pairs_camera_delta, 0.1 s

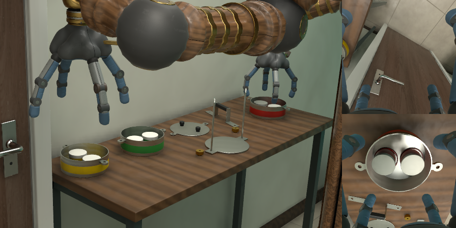R 392 -84 2269, -4 95 31, 5 31 -95, 157, tips 0 -88 179, 88 0 179, 0 89 179, -89 0 179. L -201 -24 1281, -4 95 31, 56 28 -78, 195, tips 0 110 179, 110 0 179, 0 -110 179, -110 0 179. Camera 711, 4 -95 -32

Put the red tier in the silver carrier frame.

R: position x=-1 y=+6 z=+2 grip=+1 thumb thumb_x=+0 thumb_y=-1 thumb_z=+0 index index_x=+0 index_y=+0 index_z=+0 middle middle_x=+0 middle_y=+0 middle_z=+0 ring ring_x=+0 ring_y=+0 ring_z=+0 | L: position x=+0 y=+0 z=+0 index index_x=+0 index_y=+0 index_z=+0 ring ring_x=+0 ring_y=+0 ring_z=+0
